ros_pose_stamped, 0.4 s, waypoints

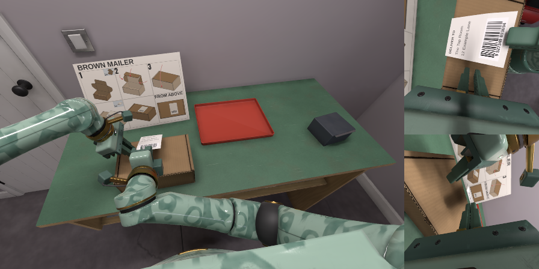R 425 104 180, 90 3 -43, 43 0 90, 0. L 467 174 129, 5 -33 -94, -100 -2 -4, 12. Base. Camera 103 -11 635, 62 -10 -78, -15 -99 0
right_pose: {position: {x: 0.4253, y: 0.1042, z: 0.1798}, orientation: {x: 0.591, y: 0.604, z: 0.386, w: 0.370}}
right_gripper: {position: 0.0000}
left_pose: {position: {x: 0.4669, y: 0.1737, z: 0.1291}, orientation: {x: 0.701, y: -0.692, z: 0.136, w: 0.103}}
left_gripper: {position: 0.0119}
base: {forward: 0.0000, left: 0.0000, turn_left: 0.000}

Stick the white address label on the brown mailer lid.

right_pose: {position: {x: 0.4024, y: 0.1024, z: 0.1367}, orientation: {x: 0.590, y: 0.604, z: 0.387, w: 0.370}}
right_gripper: {position: 0.0002}
left_pose: {position: {x: 0.4866, y: 0.1513, z: 0.1575}, orientation: {x: 0.703, y: -0.691, z: 0.135, w: 0.102}}
